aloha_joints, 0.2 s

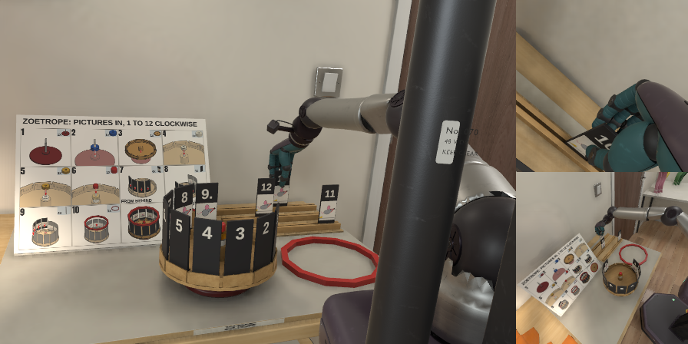R joints 3 73 44 33 -37 45 -7, 819 166 106, 0 0 -100, 90 43 0, 18, tips 15 30 124, 21 63 126, 4 63 125, -13 64 122, -28 66 109. Torso joints 666. Base. Camera -407 314 460, 96 -7 -26, -5 -100 8
[0.045, 1.275, 0.761, 0.583, -0.651, 0.788, -0.130, 0.18, 0.015, 0.030, 0.124, 0.021, 0.063, 0.126, 0.004, 0.063, 0.125, -0.013, 0.064, 0.122, -0.028, 0.066, 0.109, 0.666, 0.000, 0.000, 0.000]

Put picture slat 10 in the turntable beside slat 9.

[0.047, 1.318, 0.740, 0.608, -0.656, 0.722, -0.125, 0.19, 0.015, 0.030, 0.124, 0.021, 0.063, 0.126, 0.004, 0.063, 0.125, -0.013, 0.064, 0.122, -0.028, 0.065, 0.109, 0.666, 0.000, 0.000, 0.000]
